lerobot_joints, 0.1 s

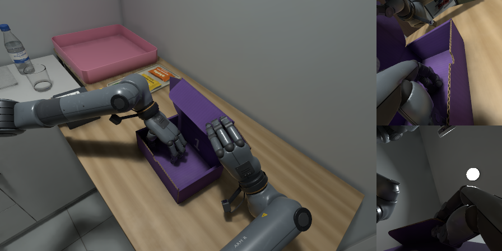R joints 23 11 14 75 136 -93 -117, 567 -105 201, 37 92 15, -53 8 84, 0, tips 16 39 123, 24 52 125, 6 53 124, -13 53 122. L joints 26 27 -34 106 54 -75 -24, 523 26 18, 0 0 -100, -31 95 0, 61, tips 16 -9 123, 27 -86 125, 6 -86 124, -16 -86 121. Torso joints 650. Base. Camera 258 -290 551, 54 46 -70, 70 -71 8
{"right_j1.pos": 22.8, "right_j2.pos": 10.9, "right_j3.pos": 14.0, "right_j4.pos": 74.8, "right_j5.pos": 136.1, "right_j6.pos": -93.0, "right_j7.pos": -117.5, "right_grip.pos": 0, "right_thumb_x.pos": 15.7, "right_thumb_y.pos": 39.0, "right_thumb_z.pos": 122.9, "right_index_x.pos": 23.9, "right_index_y.pos": 52.1, "right_index_z.pos": 124.9, "right_middle_x.pos": 5.6, "right_middle_y.pos": 53.3, "right_middle_z.pos": 123.9, "right_ring_x.pos": -13.1, "right_ring_y.pos": 53.0, "right_ring_z.pos": 121.9, "left_j1.pos": 25.6, "left_j2.pos": 26.6, "left_j3.pos": -33.6, "left_j4.pos": 106.5, "left_j5.pos": 53.7, "left_j6.pos": -75.2, "left_j7.pos": -23.8, "left_grip.pos": 63, "left_thumb_x.pos": 16.1, "left_thumb_y.pos": -9.0, "left_thumb_z.pos": 123.1, "left_index_x.pos": 27.1, "left_index_y.pos": -85.8, "left_index_z.pos": 124.5, "left_middle_x.pos": 5.6, "left_middle_y.pos": -86.2, "left_middle_z.pos": 124.0, "left_ring_x.pos": -16.1, "left_ring_y.pos": -86.1, "left_ring_z.pos": 121.3, "t1.pos": 650.5, "forward.pos": 0.0, "left.pos": 0.0, "turn_left.pos": 0.0}

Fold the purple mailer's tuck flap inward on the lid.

{"right_j1.pos": 22.0, "right_j2.pos": 11.0, "right_j3.pos": 13.8, "right_j4.pos": 75.4, "right_j5.pos": 136.1, "right_j6.pos": -91.5, "right_j7.pos": -114.9, "right_grip.pos": 0, "right_thumb_x.pos": 17.2, "right_thumb_y.pos": 64.4, "right_thumb_z.pos": 111.7, "right_index_x.pos": 22.0, "right_index_y.pos": 31.1, "right_index_z.pos": 114.1, "right_middle_x.pos": 5.6, "right_middle_y.pos": 46.6, "right_middle_z.pos": 120.2, "right_ring_x.pos": -12.1, "right_ring_y.pos": 41.9, "right_ring_z.pos": 116.8, "left_j1.pos": 25.3, "left_j2.pos": 26.5, "left_j3.pos": -33.7, "left_j4.pos": 105.6, "left_j5.pos": 53.9, "left_j6.pos": -74.8, "left_j7.pos": -24.4, "left_grip.pos": 64, "left_thumb_x.pos": 16.7, "left_thumb_y.pos": -7.5, "left_thumb_z.pos": 123.3, "left_index_x.pos": 26.9, "left_index_y.pos": -85.0, "left_index_z.pos": 124.6, "left_middle_x.pos": 5.6, "left_middle_y.pos": -86.3, "left_middle_z.pos": 124.3, "left_ring_x.pos": -16.4, "left_ring_y.pos": -86.2, "left_ring_z.pos": 121.3, "t1.pos": 649.7, "forward.pos": 0.0, "left.pos": 0.0, "turn_left.pos": 0.0}
